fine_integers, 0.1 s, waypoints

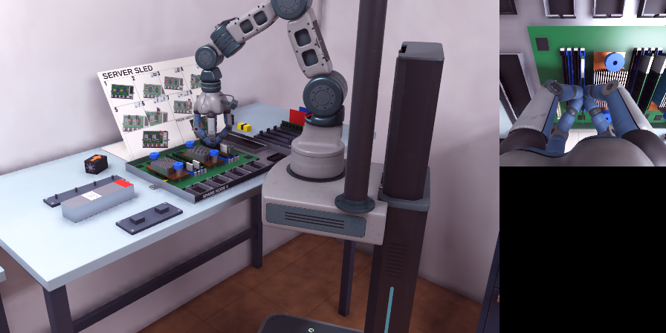R 418 -156 67, 0 0 -100, 94 34 -1, 4, tips 0 -11 155, 12 0 156, 0 12 156, -11 0 156. Base. Camera -149 1161 584, 30 -87 -39, -95 -32 0
41803,-15554,6703,-18086,-25657,74,438,0,-1124,15548,1202,0,15594,0,1213,15613,-1111,0,15621,0,0,0

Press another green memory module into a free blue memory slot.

41629,-15640,6734,-17986,-25750,51,0,0,929,14226,-1940,0,13253,0,-2050,13149,2137,0,13149,6,0,9
